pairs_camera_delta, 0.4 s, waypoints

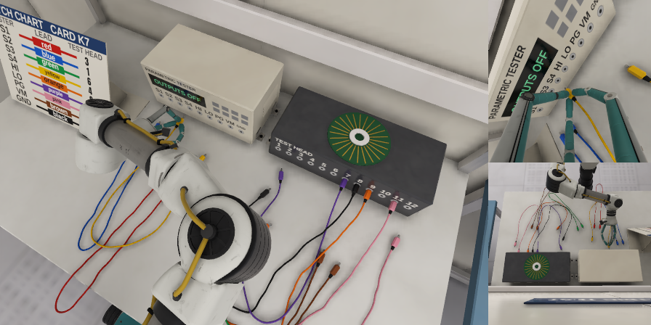R -197 -118 808, 33 -33 89, -27 87 42, 8, tips 0 -8 198, 11 6 199, -10 5 199. Base. Camera 724, 0 -45 -89

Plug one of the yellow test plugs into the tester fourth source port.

position x=+8 y=-15 z=+6 rotation rx=+1.9 ry=+0.7 rz=-0.9 grip=-8 thumb thumb_x=+0 thumb_y=+4 thumb_z=-1 index index_x=-20 index_y=-6 index_z=-7 middle middle_x=+19 middle_y=-5 middle_z=-7 | base forward=+0 left=+0 turn_left=+0.0
